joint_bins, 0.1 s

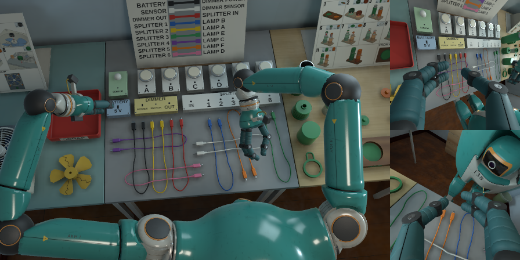R joints 139 39 -125 90 -17 96 102, 334 -91 150, -83 -14 -55, -38 85 36, 21, tips 0 -20 145, 12 18 147, -12 18 147. L joints 88 114 -49 103 -47 71 -79, 480 366 277, 32 -47 -82, -16 -88 44, 21, tips 0 19 145, 12 -18 147, -12 -18 147. Torso joints 391. Base. Camera -16 144 1270, 37 -4 -93, -9 -100 0

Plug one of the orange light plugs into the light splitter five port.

119 124 127 126 124 121 126 43 128 128 128 128 128 128 128 128 128 128 128 128 128 128 128 128 43 128 128 128 128 128 128 128 128 128 128 128 128 128
